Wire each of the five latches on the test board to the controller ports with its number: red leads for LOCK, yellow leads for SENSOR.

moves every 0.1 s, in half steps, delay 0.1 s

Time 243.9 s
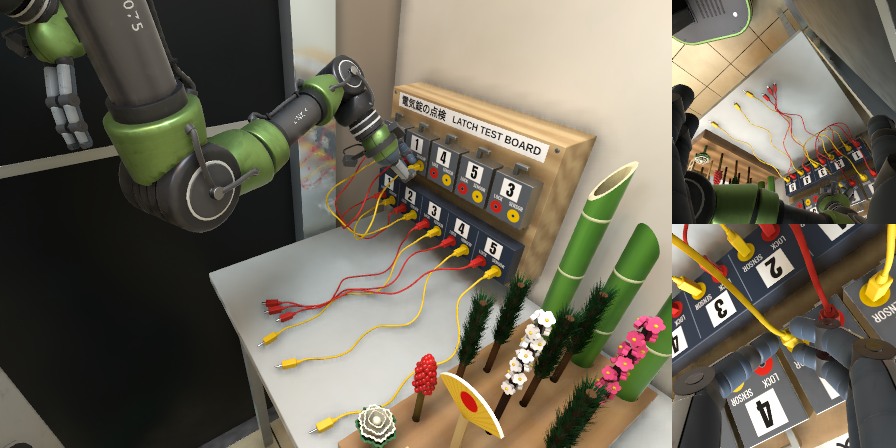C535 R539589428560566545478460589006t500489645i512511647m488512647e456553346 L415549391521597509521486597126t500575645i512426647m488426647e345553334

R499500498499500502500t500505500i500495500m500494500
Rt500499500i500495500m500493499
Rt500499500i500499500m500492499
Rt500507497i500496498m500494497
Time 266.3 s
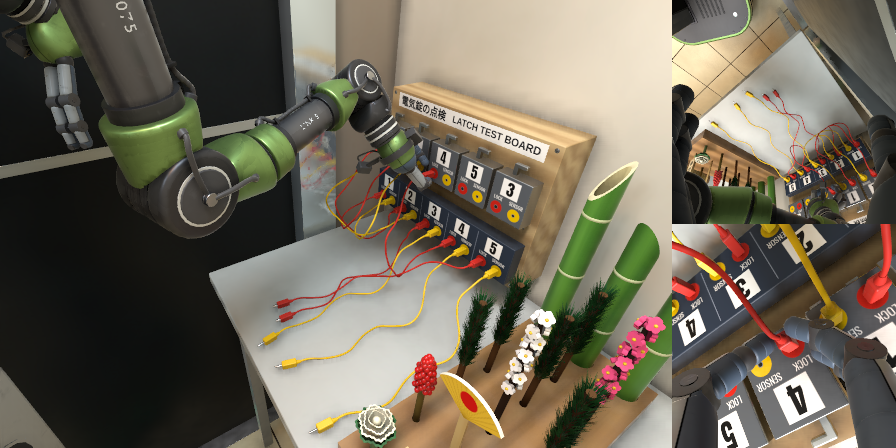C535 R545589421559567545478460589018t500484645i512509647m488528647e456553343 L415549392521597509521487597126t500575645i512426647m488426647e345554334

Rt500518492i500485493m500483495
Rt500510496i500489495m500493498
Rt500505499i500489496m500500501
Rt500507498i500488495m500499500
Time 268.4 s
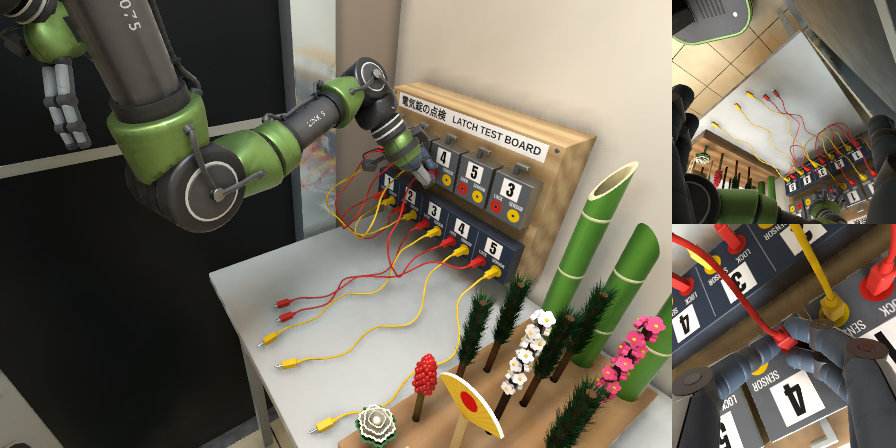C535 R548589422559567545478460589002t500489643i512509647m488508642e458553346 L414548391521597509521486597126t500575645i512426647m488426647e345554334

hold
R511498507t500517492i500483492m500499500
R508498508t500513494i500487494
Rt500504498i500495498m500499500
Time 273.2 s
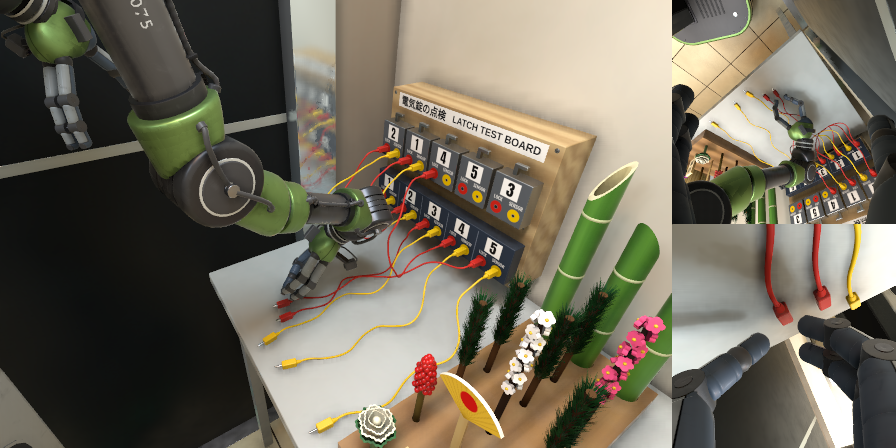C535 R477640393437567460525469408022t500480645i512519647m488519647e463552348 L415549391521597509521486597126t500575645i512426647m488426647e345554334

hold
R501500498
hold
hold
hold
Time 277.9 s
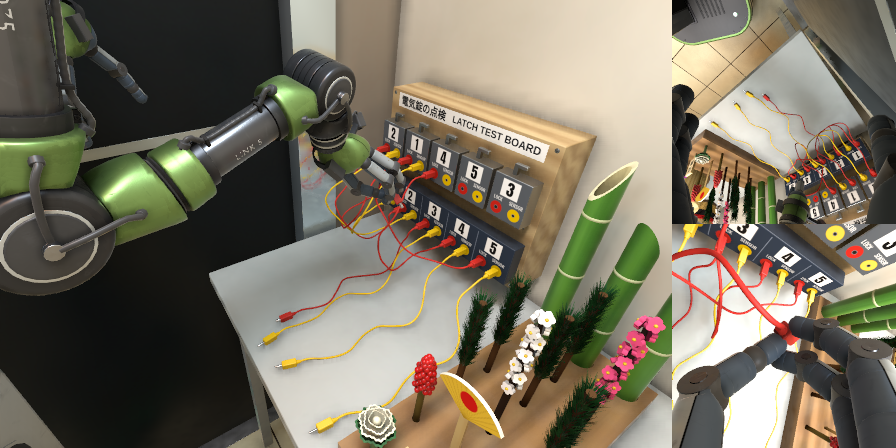C535 R525580391575565512563437455000t500493643i512512647m488496641e432551320 L415549391521597509521486597126t500575645i512426647m488426647e345554334

R536410512442416432500t500524485i500466479m500488492
R526442509433416440500t500521488i500468481m500490494
R517472507425418448500t500516493i500472485m500494497
R509508498416420458500t500510496i500476488m500498499
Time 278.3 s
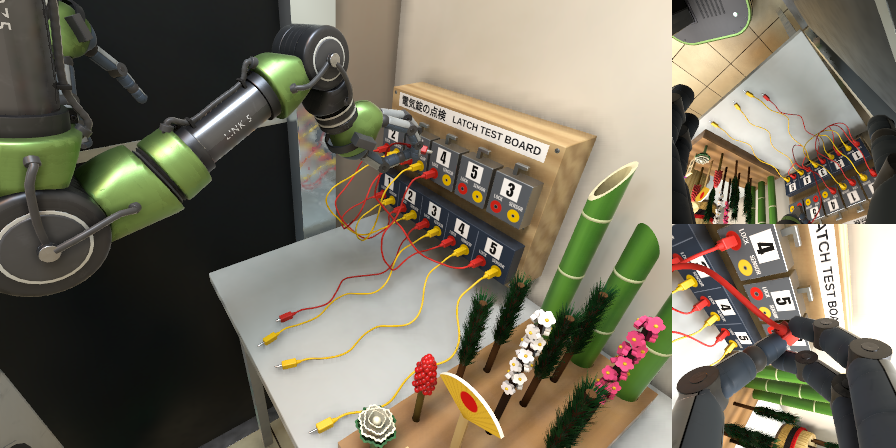C535 R533563395584539538539408509000t500493643i512512647m488496641e432551319 L415549391521597509521486597126t500575645i512426647m488426647e345554334

R505536491411422469500t500512495i500475487m500497498
R503566482408426481500t500517492i500473485m500494496
R506582479409434490500t500520489i500470483m500491494
R515584483424448496500t500523487i500468481m500488493
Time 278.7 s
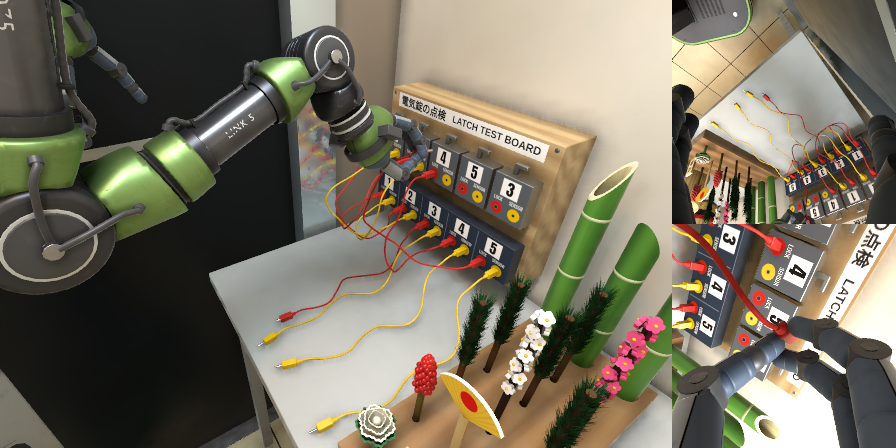C535 R534567394570547554501424565000t500492644i512512647m488497642e433551321 L415549391521597509521486597126t500575645i512426647m488426647e345554334

R528572497446466500500t500526484i500465478m500486491
R542556514471482500500t500527483i500464477m500486490
R551544526t500522487i500467480m500490493
R556536532t500517492i500471484m500494497
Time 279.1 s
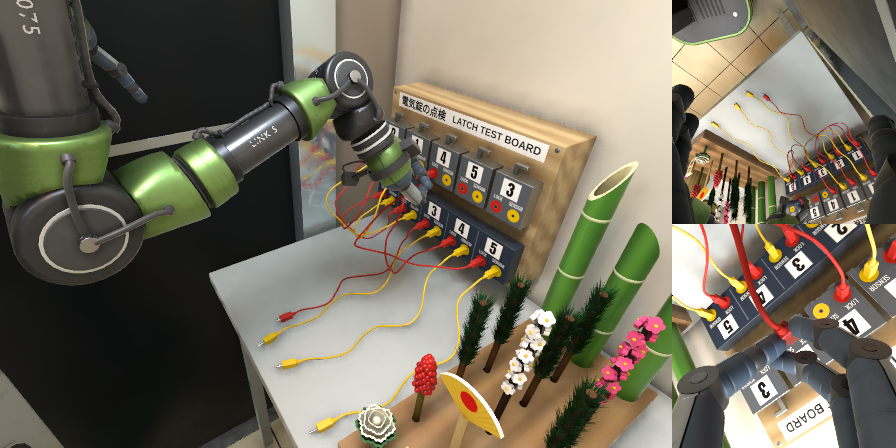C535 R538581393557565549480453586000t500493643i512512647m488495641e438552326 L415549391521597509521486597126t500575645i512426647m488426647e345554334

R554532531t500512495i500474486m500498499
R536522520t500510496i500476487m500499499
R516510509i500476488
Rt500510496i500477488m500499499
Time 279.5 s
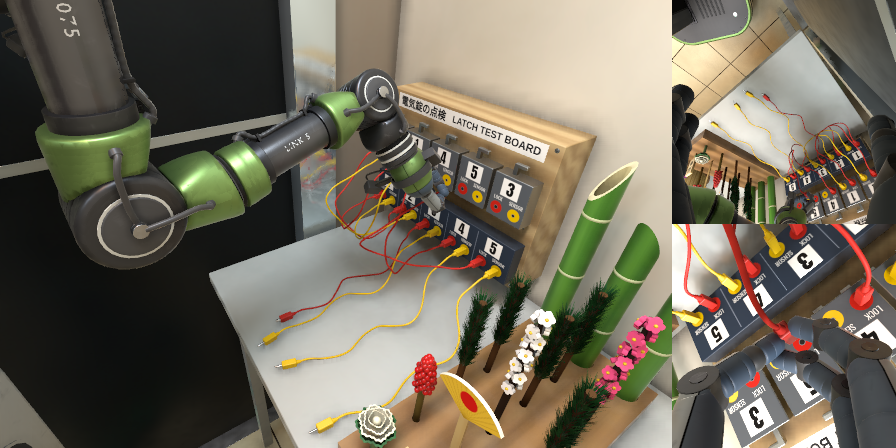C535 R548588399557566549479454586000t500492644i512511647m488497642e446554332 L415549391521597509521486597126t500575645i512426647m488426647e345554334

hold
hold
hold
hold
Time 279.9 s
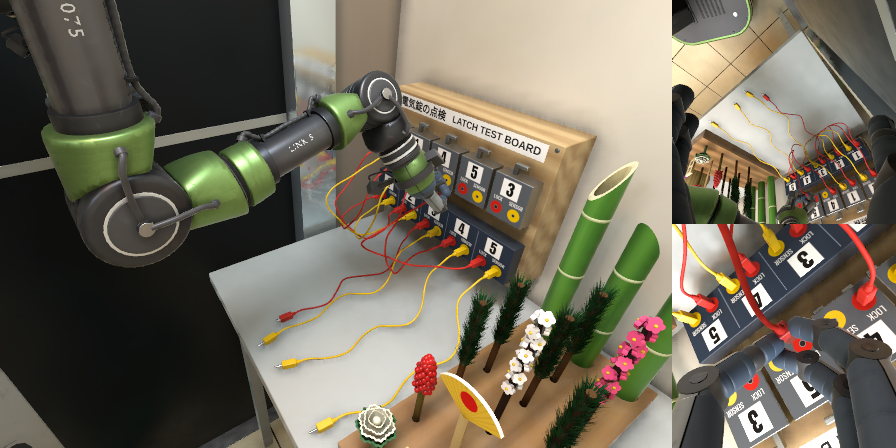C535 R548588399557566549480454586000t500491644i512511647m488497642e446554333 L415549391521597509521486597126t500575645i512426647m488426647e345554334

hold
hold
R497496497
hold
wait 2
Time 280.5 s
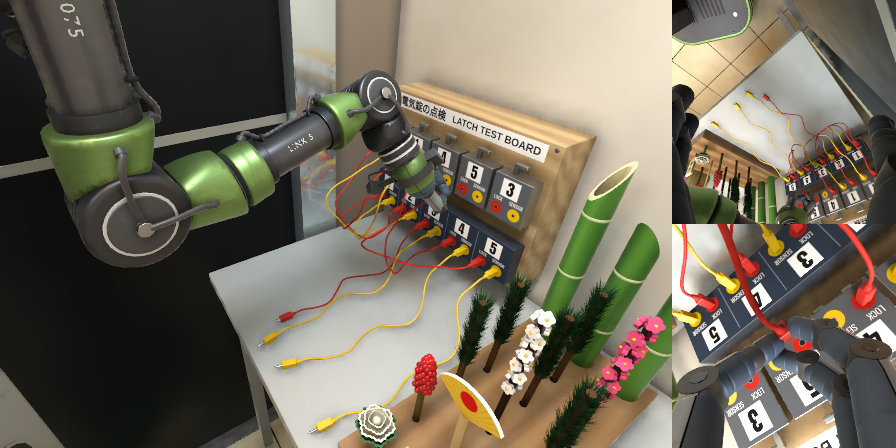C535 R548588399557566549480454586000t500491644i512511647m488497642e446554333 L415549391521597509521486597126t500575645i512426647m488426647e345554334

R511498505
R524498511499500502500
R533496515
R531496517
R523496513
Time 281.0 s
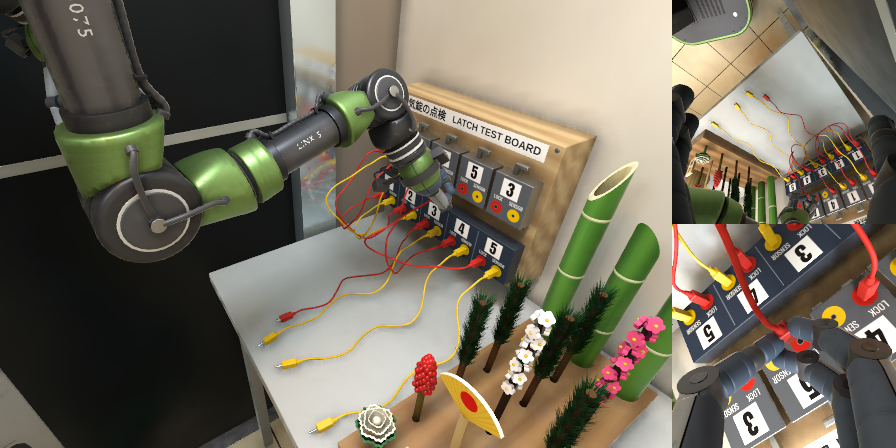C535 R551588401557567549480454586000t500491644i512511647m488497642e449554335 L415549391521597509521486597126t500575645i512426647m488426647e345554334

R516498509
R511498505
R507496504
R506498502
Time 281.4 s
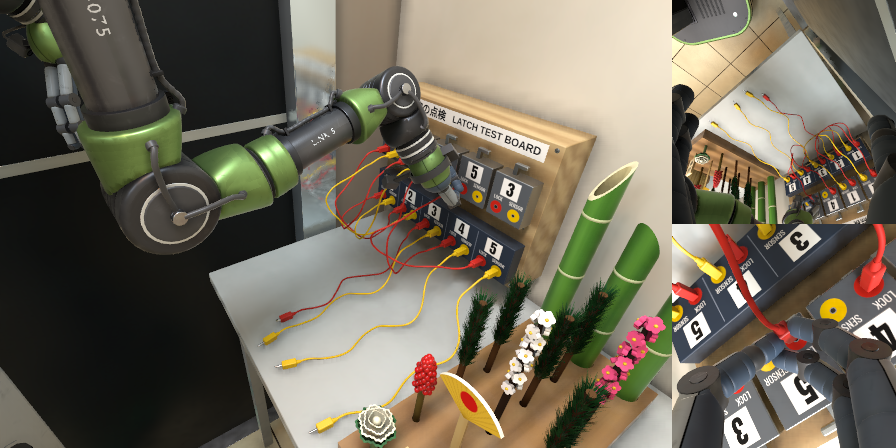C535 R555588403556567549480454586000t500491644i512511647m488497642e453554338 L415549391521597509521487597126t500575645i512426647m488426647e345554334

R506498502
R511498505
R518498511t500512495i500476487m500497498
R523500515t500516493i500473486m500494497
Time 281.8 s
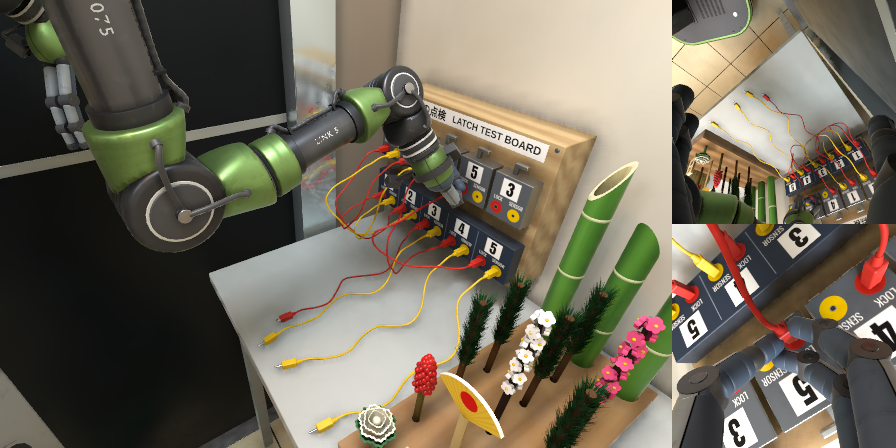C535 R557588404556567548480454587000t500491644i512511647m488497642e455554339 L415549391521597509521486597126t500575645i512426647m488426647e345553334

R526500518t500519490i500471484m500492495
R523502513t500523487i500470483m500490494
Rt500530480i500472486m500488493
Rt500532477i500470484m500486491
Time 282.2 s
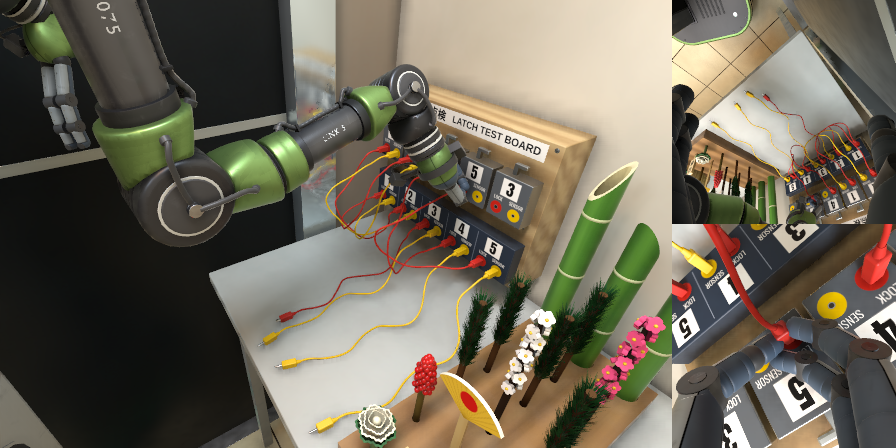C535 R558588405556567548480454587000t500491644i512510646m488495641e457553341 L414548391521597509521486597126t500575645i512426647m488426647e345553334

hold
Rt500531479
R512498508m500488492
R503496503
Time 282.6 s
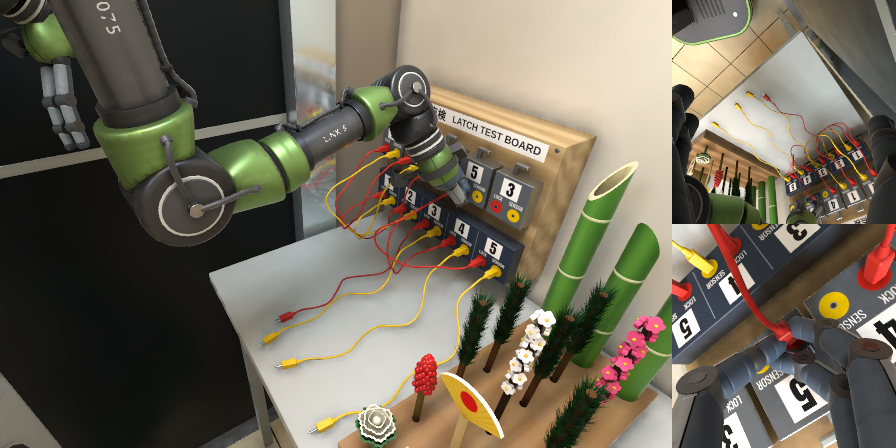C535 R559588405556567548480454587000t500493643i512511646m488494640e457553341 L414548391521597509521486597126t500575645i512426647m488426647e345554334

R495494496
R495494496
Rt500523486i500475488m500491494
R498494501t500508496i500491497m500497498
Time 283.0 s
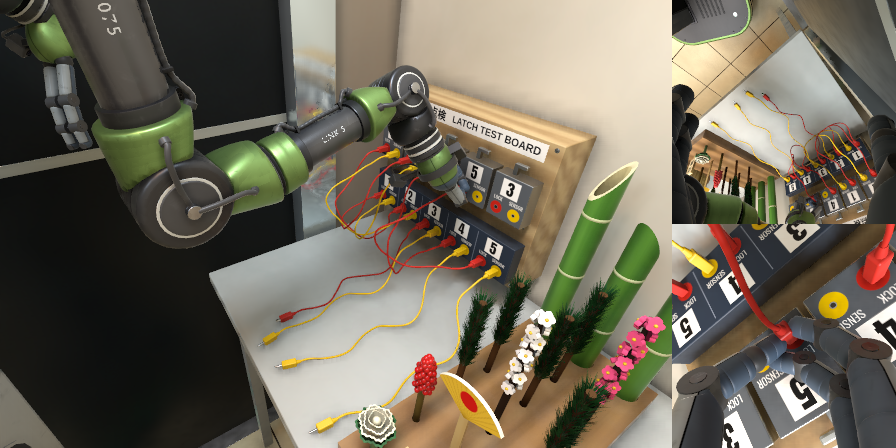C535 R558588405556567549480454586000t500493643i512512647m488494640e456553340 L415549391521597509521486597126t500575645i512426647m488426647e345554334

Rt500499500i500501500m500501500
R499496504t500498500i500502500m500502500
Rt500498499i500503499m500503500
Rt500497499i500504499m500505500
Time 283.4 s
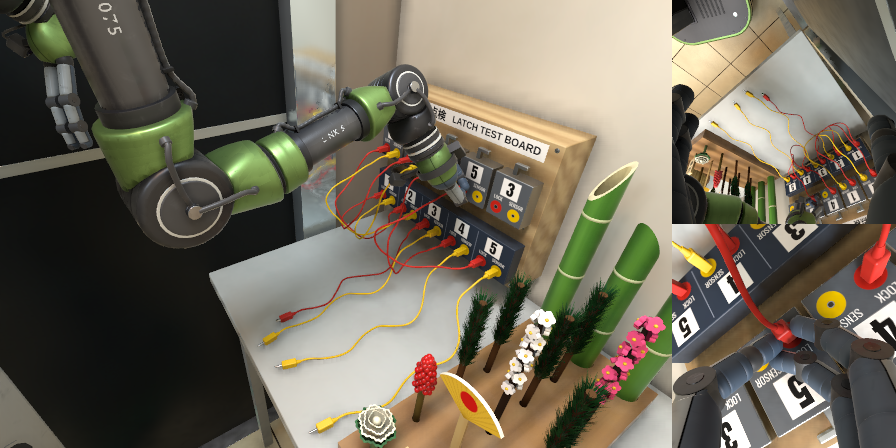C535 R558588405556567549480454586000t500490644i512513648m488495640e456553340 L415549391521597509521486597126t500575645i512426647m488426647e345553334

R498498499t500495501i500505500m500516504
Rt500495502i500503500m500518506
Rt500495502m500515505
R491492494m500513505
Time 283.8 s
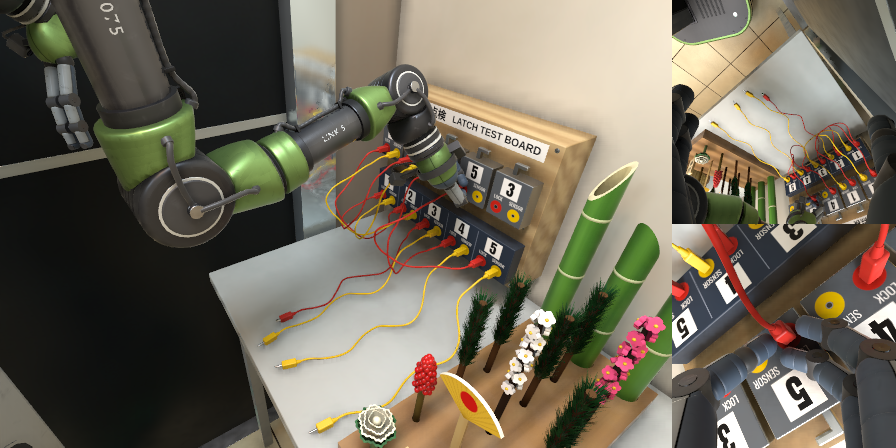C535 R558588406556567549480454587009t500485644i512518647m488505642e456553340 L415549391521597509521487597126t500575645i512426647m488426647e345553334

R486488490t500496501i500501500m500516505
R475478485m500516504
R467468478i500501500m500513503
R455454473m500503500
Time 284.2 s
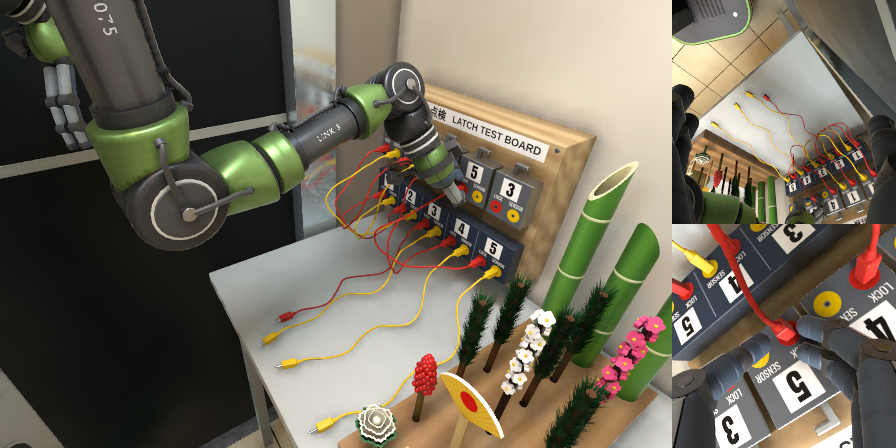C535 R556586404557567549480454586021t500481645i512518647m488520647e454554339 L415549391521597509521486597126t500575645i512426647m488426647e345554334

R452446470m500497499
R465458478m500495499
R481478486m500496499
hold
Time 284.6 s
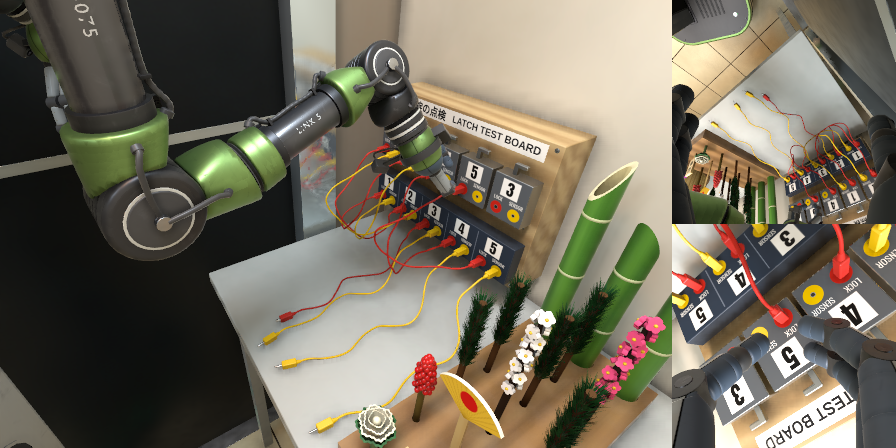C535 R549578400557567549480454586023t500480645i512519647m488522647e449554335 L415549391521597509521486597126t500575645i512426647m488426647e345553334

hold
hold
hold
hold
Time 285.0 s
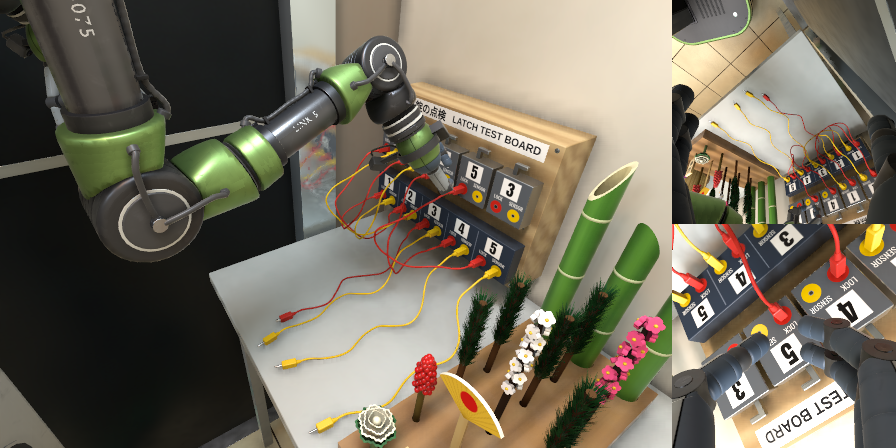C535 R549578400556567549480454586022t500480645i512519647m488520646e449554335 L415549392521597509521487597126t500575645i512426647m488426647e345554334

R497494497 L497494497
R499480498e500482500 L497480497e500482500
R499462498e500464500 L499462498e500464500
R499448498e500450500 L499450498e498450499
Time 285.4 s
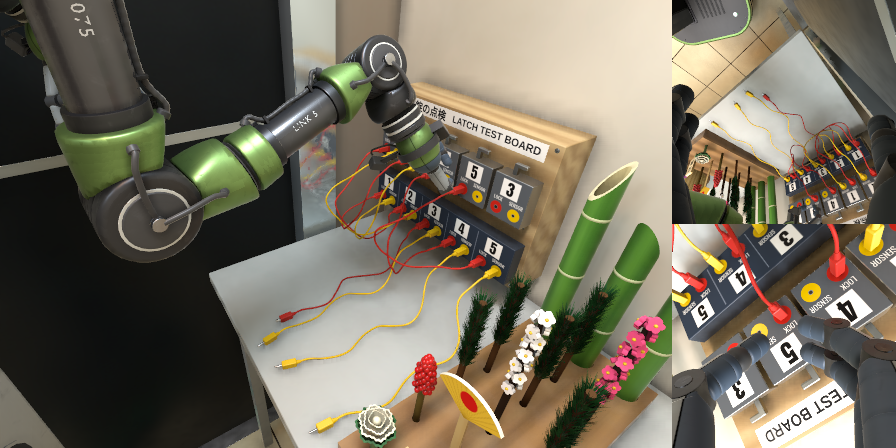C535 R548577400557567549480454586022t500480645i512519647m488520646e449553335 L415548391521597509521486597126t500575645i512426647m488426647e346553334

R499450498e498448499 L499452498e497448497
R499462498e500460500 L497462497e497460497
hold
R497492497
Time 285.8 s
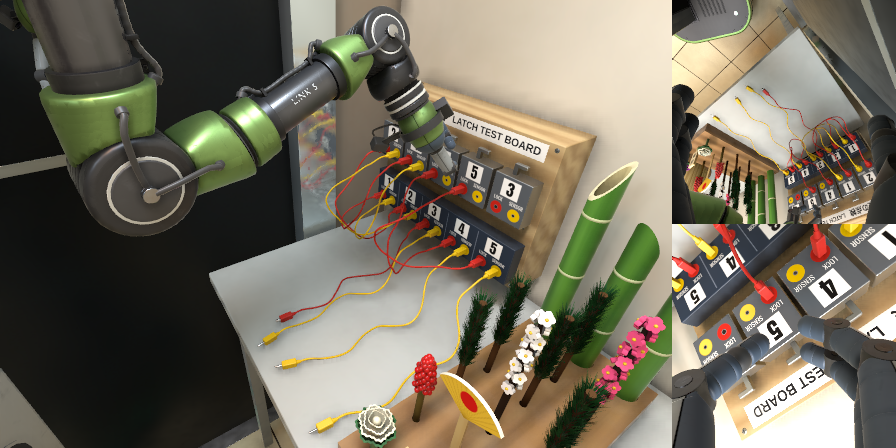C535 R549568400557567549480454586022t500480645i512519647m488520646e449545335 L415539391521597509521486597126t500575645i512426647m488426647e345544334

hold
hold
hold
R474498449522534504500
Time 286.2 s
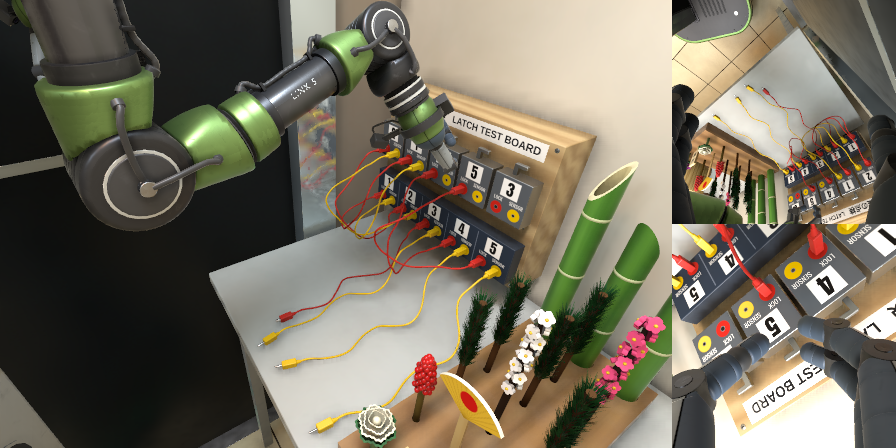C535 R549568400557567549480454586022t500480645i512519647m488520646e449544335 L415539391521597509521487597126t500575645i512426647m488426647e345544334

R450500401543566510500
R438510363555592513500
R441518353554600515500
R448536355547604517500
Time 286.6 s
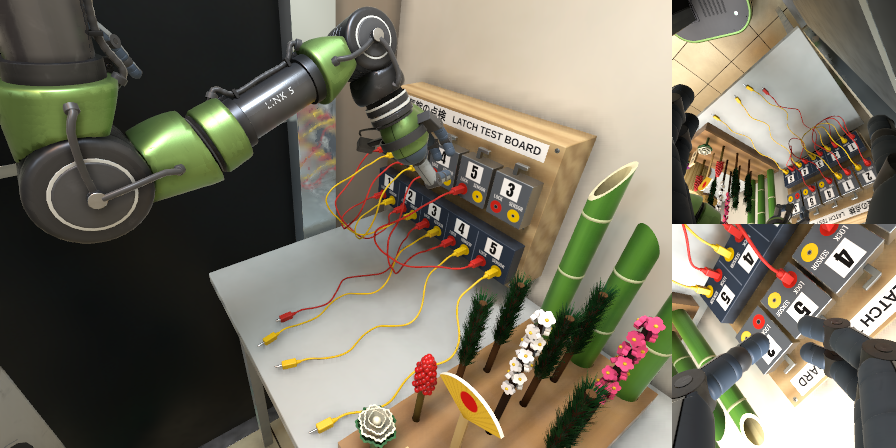C535 R543568386568561542508437578022t500480645i512519647m488519646e438543327 L415539392521597509521487597126t500575645i512426647m488426647e345544334

R453550361540606519500
R457566370533606522500 L502500501
R455578378529604524500
R452592389522604527500
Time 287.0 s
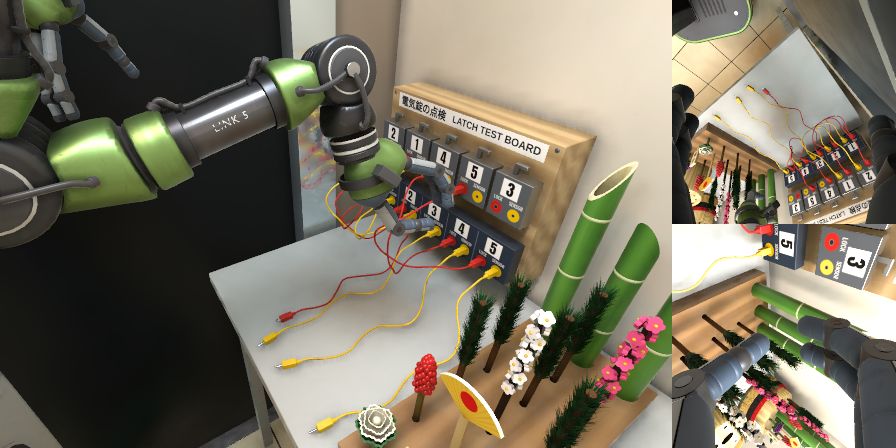C535 R535576361578562510555425537022t500480645i512519647m488519646e425539323 L414538391521597509521486597126t500575645i512426647m488426647e345544334

R447600398517602528500
R443610414512600532500
R440618425507598535500
R437624441502596540500
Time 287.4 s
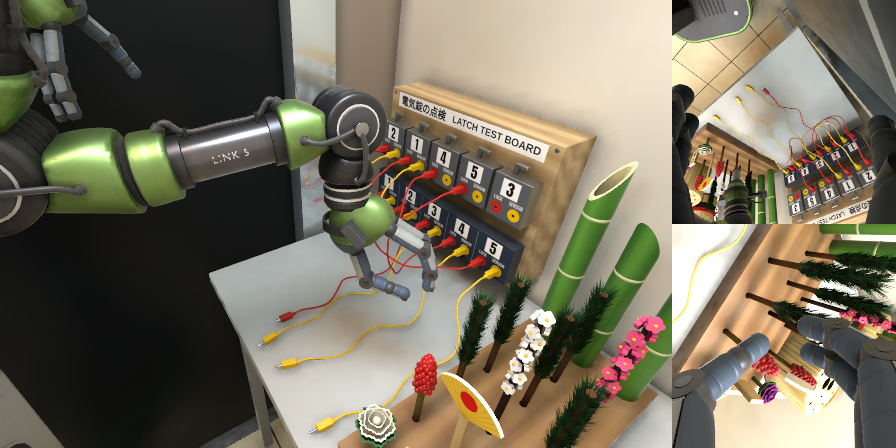C535 R526594342561575473575435487022t500480645i512519647m488519646e423539327 L415539391521597509521486597126t500575645i512426647m488426647e345544334

R434628455496594545500
R429630470490590553500
R426624482484586560500
R431606494479574561500
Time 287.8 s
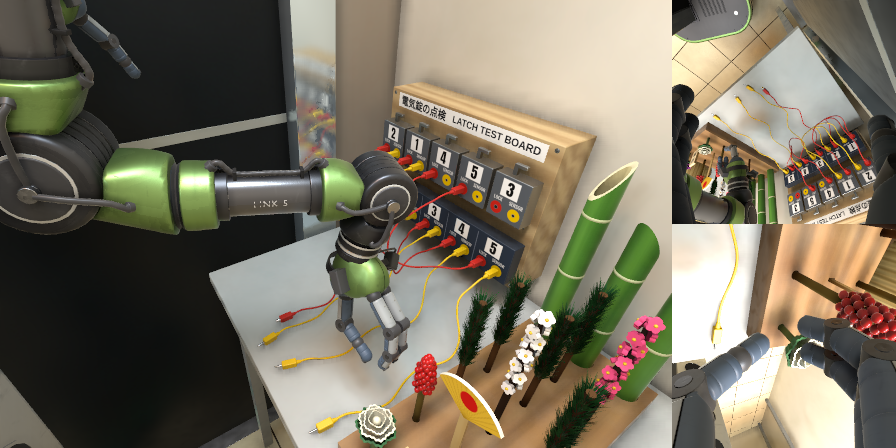C535 R513617332516584449569453445022t500480645i512519647m488519646e434542332 L415539391521597509521486597126t500575645i512426647m488426647e345544334

R440588500475562560500
R450572501480544550500
R462562496486528536500
R473544493493516519500
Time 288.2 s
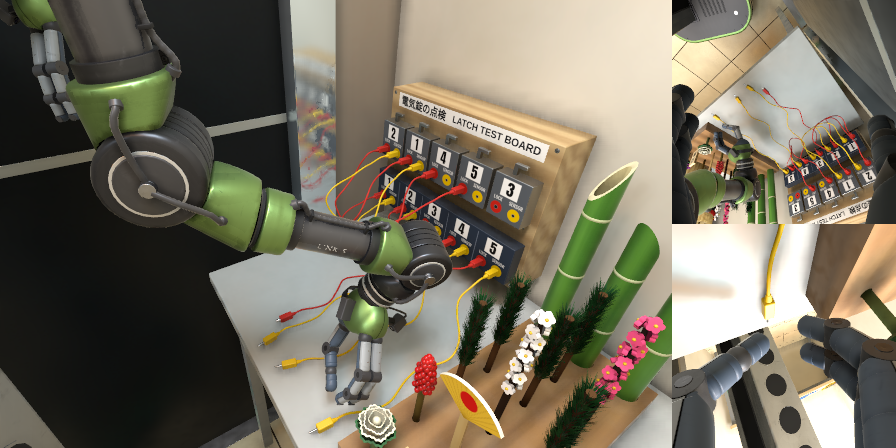C535 R501634331465572441557466425022t500480645i512519647m488519646e458543337 L415539391521597509521486597126t500575645i512426647m488426647e345544334

R485524494498506508500
hold
hold
hold
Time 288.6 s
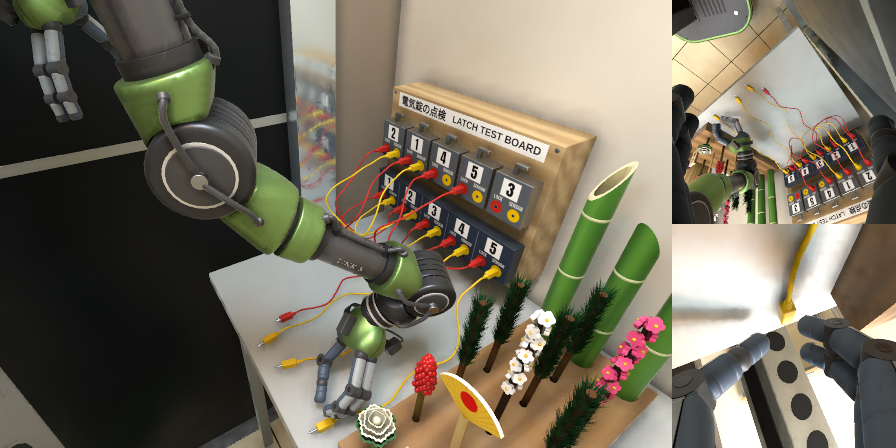C535 R498640331455567441555469422022t500480645i512519647m488519646e467542339 L415539391521597509521486597126t500575645i512426647m488426647e345544334

R498500499501496502500
R504502501506472510500
R512504503509444521500
R515506504512426526500
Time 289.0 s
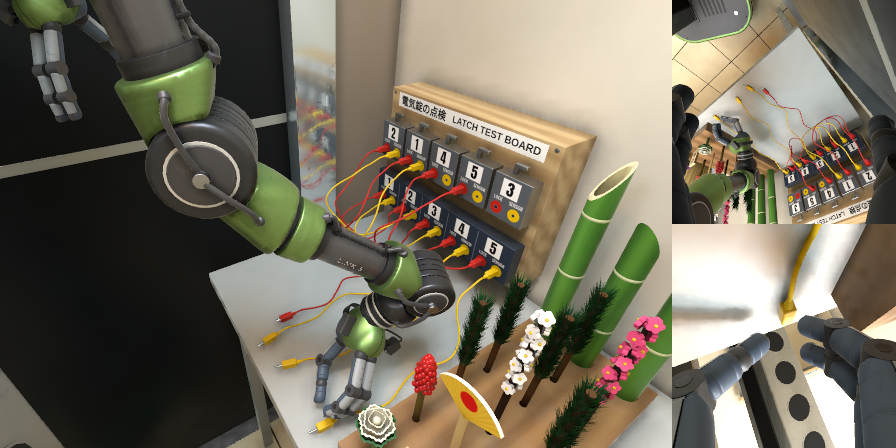C535 R498640331456567440559470425022t500480645i512519647m488519646e468542339 L415539391521597509521486597126t500575645i512426647m488426647e345544334

R515508504511426528500
R510514503509448521500
R504516501505470512500
R499516502
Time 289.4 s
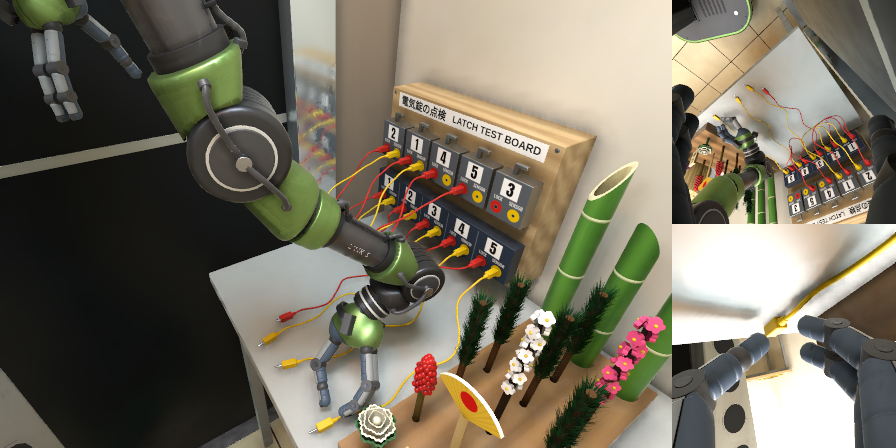C535 R501642331474565429588486454022t500480645i512519647m488519646e475540344 L415539391521597509521486597126t500575645i512426647m488426647e345544334

R498512506
R501506521
R502502538
R503500549
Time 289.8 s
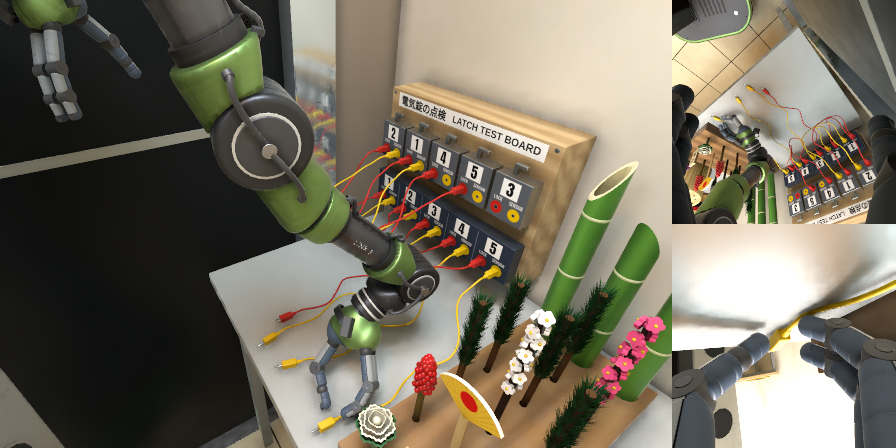C535 R501644332476565428590488459023t500480645i512520647m488519646e480538347 L415538391521597509521486597126t500575645i512426647m488426647e345544334

R503496549
R501486534
R500474515501506498500i500498499
R494472490496526491500
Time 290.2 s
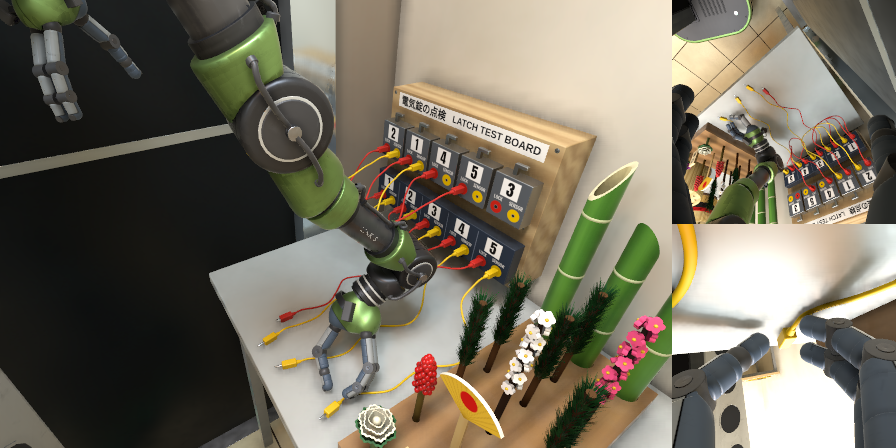C535 R502643341476565428590488459023t500480645i512520647m488519646e481537350 L415539392521597509521487597126t500575645i512426647m488426647e345544334

R493478473493548479500
R492488461489568472500
R493496459488572470500
R496498470491554479500
